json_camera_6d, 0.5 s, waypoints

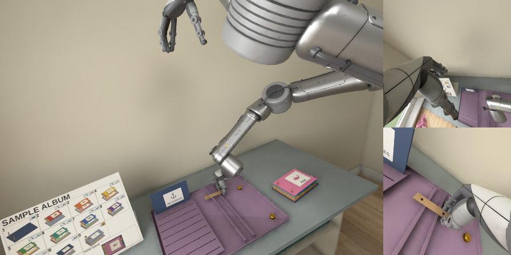R 153 314 934, 19 90 39, -34 -31 89, 15, tips 16 34 134, 25 65 135, 7 66 136, -11 60 131. L -16 -253 564, 18 91 38, 86 4 -51, 104, tips 9 10 133, 25 -112 135, 6 -113 135, -11 -113 131. Base. Camera 690, -18 -91 -38
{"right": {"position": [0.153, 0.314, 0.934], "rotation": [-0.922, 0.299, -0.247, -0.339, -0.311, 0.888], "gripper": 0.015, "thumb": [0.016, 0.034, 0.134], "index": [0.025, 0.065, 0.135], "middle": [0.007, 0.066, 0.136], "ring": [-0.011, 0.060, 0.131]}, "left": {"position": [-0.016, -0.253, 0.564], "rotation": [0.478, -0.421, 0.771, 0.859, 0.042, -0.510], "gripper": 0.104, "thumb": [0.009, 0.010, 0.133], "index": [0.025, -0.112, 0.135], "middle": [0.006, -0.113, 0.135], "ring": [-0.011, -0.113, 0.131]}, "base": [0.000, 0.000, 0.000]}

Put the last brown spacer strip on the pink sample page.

{"right": {"position": [0.151, 0.290, 0.923], "rotation": [-0.925, 0.298, -0.238, -0.331, -0.316, 0.889], "gripper": 0.000, "thumb": [0.018, 0.054, 0.128], "index": [0.024, 0.054, 0.132], "middle": [0.006, 0.057, 0.133], "ring": [-0.011, 0.060, 0.131]}, "left": {"position": [-0.017, -0.253, 0.564], "rotation": [0.478, -0.420, 0.771, 0.859, 0.043, -0.510], "gripper": 0.104, "thumb": [0.009, 0.010, 0.133], "index": [0.025, -0.112, 0.135], "middle": [0.006, -0.113, 0.135], "ring": [-0.011, -0.113, 0.131]}, "base": [0.000, 0.000, 0.000]}
